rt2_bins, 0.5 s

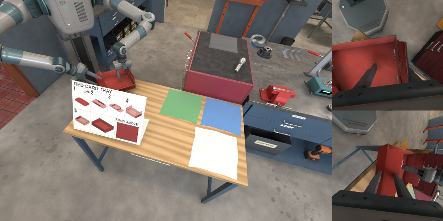R 520 -126 875, 15 66 -74, 16 72 67, 46. L 551 78 815, 1 1 -100, 23 97 1, 80. Base. Camera 1441 -411 1650, -41 48 -78, 69 72 8

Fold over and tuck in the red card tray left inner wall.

0 126 118 128 153 122 127 163 128 128 128 128 128 128 96 128 128 128
